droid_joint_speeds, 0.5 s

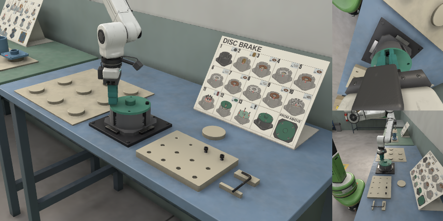R joints -23 99 133 121 -74 -50 126, 608 -112 96, 0 0 -100, 73 68 0, 12. Torso joints 566. Base. Camera -156 -1061 641, 66 61 -43, 69 -73 3

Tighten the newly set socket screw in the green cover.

[0.00, 0.00, 0.00, 0.00, -0.01, 0.00, 0.02, 0.71, 0.000, 0.000, 0.000, 0.000]
